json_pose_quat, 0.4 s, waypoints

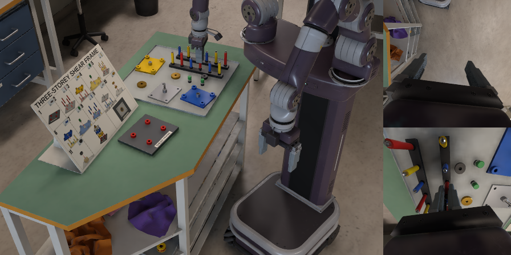R 36 -512 857, 0 0 -100, 88 48 0, 11. L 461 212 1035, 0 0 -100, 0 100 0, 94. Base. Camera 1354 778 2031, -53 -55 -65, -70 71 -2
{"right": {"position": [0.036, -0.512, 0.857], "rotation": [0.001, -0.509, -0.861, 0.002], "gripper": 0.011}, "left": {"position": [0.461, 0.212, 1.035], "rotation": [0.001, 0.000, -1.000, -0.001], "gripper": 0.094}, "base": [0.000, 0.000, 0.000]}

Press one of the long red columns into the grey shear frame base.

{"right": {"position": [0.096, -0.486, 0.891], "rotation": [0.001, -0.508, -0.861, 0.003], "gripper": 0.000}, "left": {"position": [0.462, 0.213, 1.035], "rotation": [0.001, 0.000, -1.000, 0.000]}, "base": [0.000, 0.000, 0.002]}
